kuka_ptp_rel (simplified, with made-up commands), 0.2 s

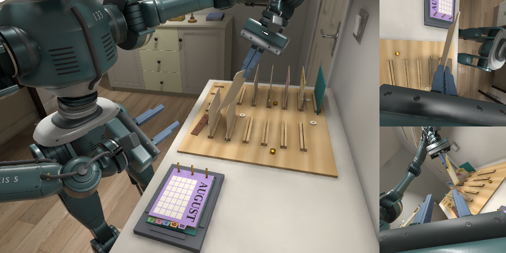R joints 76 53 -99 110 19 34 -93, 413 -16 221, 4 100 7, 83 1 -56, 40. L joints 105 50 -98 81 -53 99 135, 463 241 247, -30 -36 -88, -92 -12 37, 1. Torso joints 421. Base. Camera 768 -346 521, -54 62 -56, 78 63 -6

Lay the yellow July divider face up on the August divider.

R: PTP_REL {A1 -0.65, A2 -3.30, A3 0.91, A4 0.06, A5 1.24, A6 -1.53, A7 -5.64}
L: PTP_REL {A1 -0.45, A2 0.25, A3 1.37, A4 7.18, A5 4.66, A6 -2.94, A7 5.16}
L: GRIP(0.3)
